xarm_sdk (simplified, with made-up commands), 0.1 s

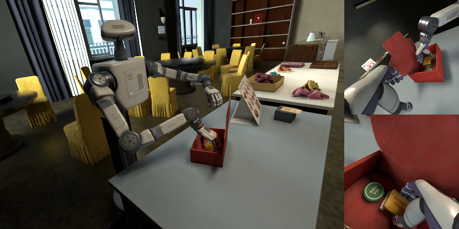R 585 -7 36, 0 0 -100, 99 15 0, 50, tips 15 13 124, 21 79 125, 4 78 125, -12 78 122, -27 75 109. L 519 261 171, 25 -25 -94, -65 68 -35, 62, tips 15 -8 125, 21 -85 125, 4 -85 125, -13 -86 122, -28 -88 109. Base. Camera 830 -784 597, -47 79 -40, 87 48 -8
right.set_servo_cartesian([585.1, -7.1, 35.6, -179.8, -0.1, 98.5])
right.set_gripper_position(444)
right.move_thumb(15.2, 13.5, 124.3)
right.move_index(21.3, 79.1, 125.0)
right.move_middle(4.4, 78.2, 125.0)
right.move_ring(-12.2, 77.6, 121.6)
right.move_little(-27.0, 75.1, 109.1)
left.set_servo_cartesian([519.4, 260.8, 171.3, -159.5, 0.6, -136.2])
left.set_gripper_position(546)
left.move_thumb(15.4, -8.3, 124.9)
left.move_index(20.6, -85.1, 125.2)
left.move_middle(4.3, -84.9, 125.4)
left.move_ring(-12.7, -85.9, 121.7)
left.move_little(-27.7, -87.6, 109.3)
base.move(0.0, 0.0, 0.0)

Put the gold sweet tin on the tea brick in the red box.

right.set_servo_cartesian([585.0, -6.8, 36.1, -179.8, -0.1, 98.5])
right.set_gripper_position(315)
right.move_thumb(15.2, 22.5, 123.3)
right.move_index(21.3, 75.1, 125.0)
right.move_middle(4.4, 75.2, 125.0)
right.move_ring(-12.2, 76.6, 121.6)
right.move_little(-27.1, 74.9, 109.1)
left.set_servo_cartesian([519.1, 261.0, 171.5, -159.5, 0.6, -136.2])
left.set_gripper_position(543)
left.move_thumb(15.4, -8.4, 124.9)
left.move_index(20.6, -84.4, 125.7)
left.move_little(-27.8, -87.8, 109.2)
